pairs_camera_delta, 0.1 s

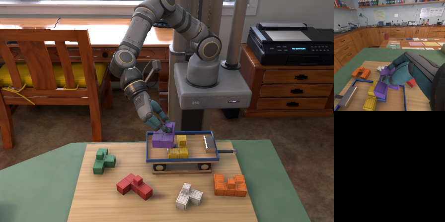R 0 44 794, 70 64 31, -17 57 -80, 5, tips 13 23 105, 15 48 106, 5 34 56. Camera 1519, 2 -81 -58

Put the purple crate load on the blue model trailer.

position x=-18 y=+10 z=+27 rotation rx=+0.1 ry=-6.1 rz=-4.4 grip=-5 thumb thumb_x=+2 thumb_y=+13 thumb_z=-3 index index_x=+1 index_y=-14 index_z=-5 middle middle_x=+0 middle_y=+0 middle_z=+0
